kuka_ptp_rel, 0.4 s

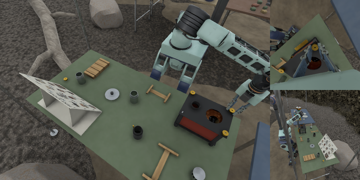R joints -11 61 71 99 -62 69 -57, 303 427 188, -1 0 -100, 39 92 0, 26. Torso joints 356. Base. Camera 905 207 866, -50 -33 -80, -54 84 0

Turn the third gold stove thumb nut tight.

PTP_REL {A1 -2.51, A2 -5.40, A3 -6.46, A4 0.12, A5 6.53, A6 -5.05, A7 40.65}
GRIP(14.3)
